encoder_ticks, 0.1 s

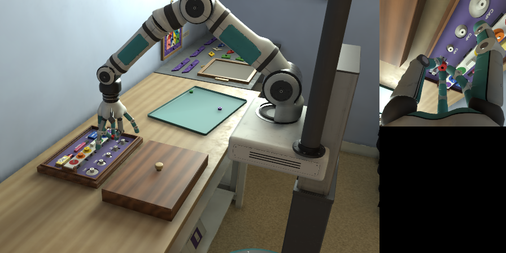R joints -6 46 90 -1 44 30, 649 63 102, 0 -1 -100, 92 -39 0, 15, tips 0 -16 146, 89 -29 145, 9 13 146, -10 13 146, -89 -29 145. Torso joints 733. Base. Camera -75 1198 866, 30 -83 -48, -93 -36 4
1977,2571,3069,2040,2553,2384,15,0,-16,146,89,-29,145,9,13,146,-10,13,146,-89,-29,145,733,0,0,2048

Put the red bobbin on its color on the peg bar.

1925,2627,2965,2050,2597,2361,1,0,-5,140,89,-29,145,4,6,142,-4,5,141,-89,-29,145,733,0,0,2048
